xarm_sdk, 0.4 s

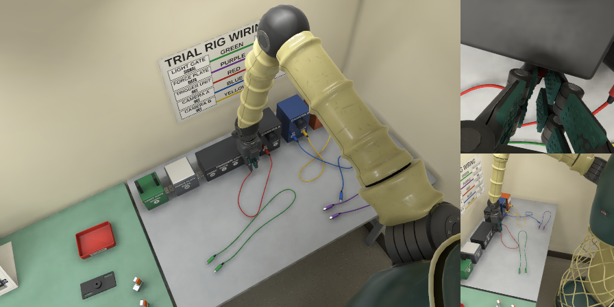R 570 -585 56, -5 5 -100, -67 -74 0, 11. Base. Camera 300 115 1264, 25 -49 -83, -93 -35 -7
arm.set_servo_cartesian([570.4, -584.8, 56.0, 180.0, 3.9, -42.0])
arm.set_gripper_position(82)
base.move(0.0, 0.0, 0.0)

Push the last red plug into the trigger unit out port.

arm.set_servo_cartesian([570.1, -584.2, 56.2, 180.0, 3.8, -41.9])
arm.set_gripper_position(196)
